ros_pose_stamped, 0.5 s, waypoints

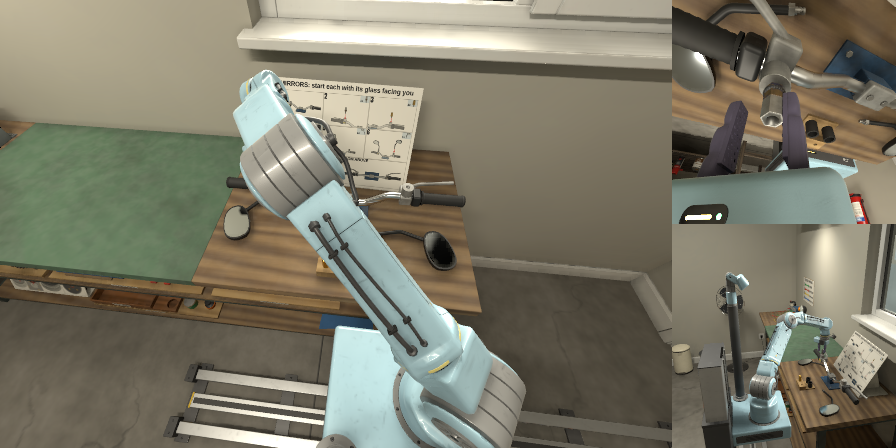R 529 403 155, 0 0 -100, 60 -80 0, 35. Base. Camera 12 193 647, 58 7 -81, 12 -99 0
pose: {position: {x: 0.5291, y: 0.4033, z: 0.1547}, orientation: {x: -0.948, y: -0.319, z: -0.001, w: 0.001}}
gripper: {position: 0.0347}
base: {forward: 0.0000, left: 0.0000, turn_left: 0.000}

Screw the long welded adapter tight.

pose: {position: {x: 0.5421, y: 0.4083, z: 0.1547}, orientation: {x: -0.744, y: -0.669, z: 0.000, w: 0.001}}
base: {forward: 0.0000, left: 0.0001, turn_left: 0.000}
